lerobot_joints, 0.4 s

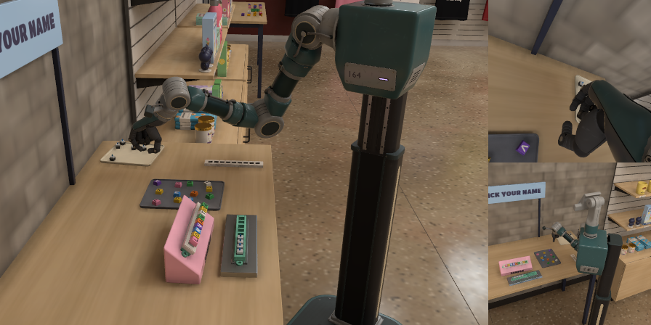R joints -8 26 37 109 -2 -93 51, 329 -561 80, 1 0 -100, 12 -99 0, 10, tips 18 29 107, 17 65 108, 6 43 74, -10 40 66, -21 39 60. Torso joints 775. Base. Camera 1329 456 678, -76 -51 -41, -56 83 2
{"j1.pos": -8.5, "j2.pos": 26.2, "j3.pos": 36.9, "j4.pos": 108.9, "j5.pos": -2.4, "j6.pos": -92.9, "j7.pos": 51.4, "grip.pos": 10, "thumb_x.pos": 17.7, "thumb_y.pos": 29.2, "thumb_z.pos": 106.7, "index_x.pos": 17.4, "index_y.pos": 65.2, "index_z.pos": 108.1, "middle_x.pos": 5.8, "middle_y.pos": 43.5, "middle_z.pos": 73.7, "ring_x.pos": -10.1, "ring_y.pos": 40.4, "ring_z.pos": 66.1, "little_x.pos": -21.5, "little_y.pos": 38.8, "little_z.pos": 59.8, "t1.pos": 775.1, "forward.pos": 0.0, "left.pos": 0.0, "turn_left.pos": 0.0}

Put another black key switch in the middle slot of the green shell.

{"j1.pos": -4.4, "j2.pos": 34.4, "j3.pos": 42.7, "j4.pos": 86.8, "j5.pos": 0.4, "j6.pos": -81.7, "j7.pos": 49.6, "grip.pos": 11, "thumb_x.pos": 17.7, "thumb_y.pos": 28.9, "thumb_z.pos": 107.0, "index_x.pos": 17.3, "index_y.pos": 64.3, "index_z.pos": 108.0, "middle_x.pos": 5.7, "middle_y.pos": 44.0, "middle_z.pos": 73.2, "ring_x.pos": -10.2, "ring_y.pos": 40.5, "ring_z.pos": 65.4, "little_x.pos": -21.1, "little_y.pos": 39.5, "little_z.pos": 59.4, "t1.pos": 773.7, "forward.pos": 0.0, "left.pos": 0.0, "turn_left.pos": 0.0}
